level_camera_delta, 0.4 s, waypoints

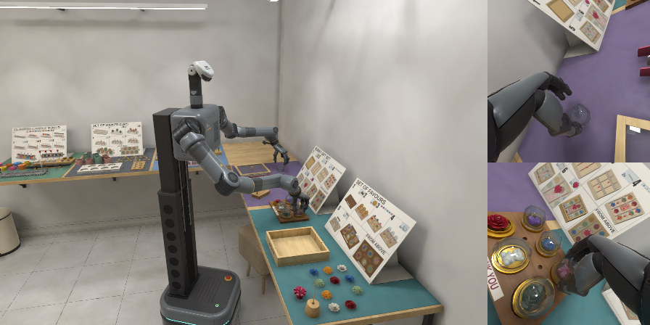R 288 824 1458, -1 100 -1, 77 1 64, 44, tips 16 17 124, 26 78 125, 6 78 124, -13 40 60. L 262 796 2124, -1 100 0, -84 -1 55, 63, tips 16 -7 123, 27 -87 124, 6 -86 124, -13 -41 67. Base. Camera 871, 0 35 94, 100 1 0

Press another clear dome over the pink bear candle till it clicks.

R497499499499507499485t501519497i499491499m500491498r500501498 L500500500500500500501t500500500i500500500m500500500r500500499 B500500500
